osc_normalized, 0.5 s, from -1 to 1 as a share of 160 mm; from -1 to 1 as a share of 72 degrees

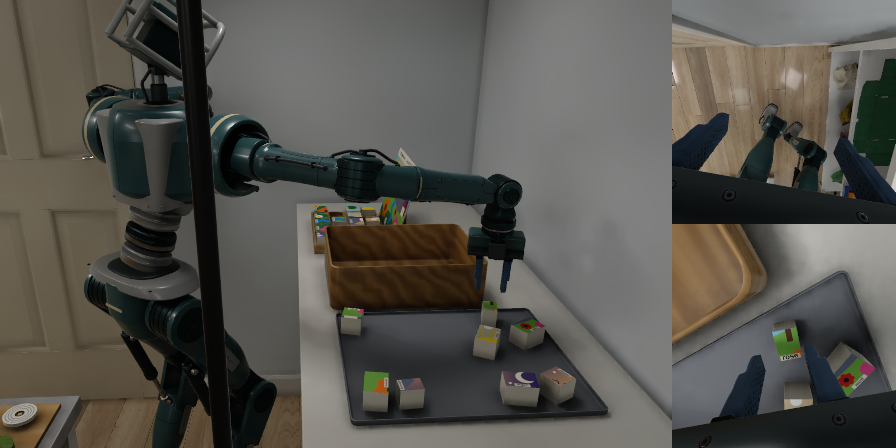R 272 -737 93, 0 0 -100, 40 -92 0, 42. L 379 263 191, 0 0 -100, 42 -91 0, 110. Base. Camera -786 -1079 630, 76 54 -35, 58 -81 1

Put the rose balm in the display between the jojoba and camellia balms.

[-0.006, -0.024, -0.067, -0.003, 0.005, -0.001, 0.24, 0.000, 0.000, 0.000, 0.000, 0.000, 0.000, -1.00, 0.000, 0.000, 0.000]
